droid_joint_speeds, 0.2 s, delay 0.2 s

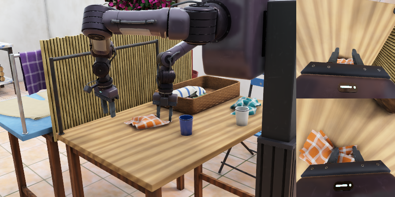R joints 77 29 -110 87 -59 -12 27, 479 -120 16, 7 4 -100, -87 -49 -8, 44. L joints 96 30 -119 81 -55 11 45, 564 149 113, 7 -15 -99, 99 -13 9, 42. Torso joints 794. Camera -448 1068 583, 62 -72 -29, -77 -64 -5

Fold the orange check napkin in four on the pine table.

[-0.01, -0.19, 0.01, -0.29, -0.19, 0.22, -0.05, 0.60, 0.00, 0.00, 0.00, 0.00, 0.00, 0.00, 0.00, 0.62, 0.000]
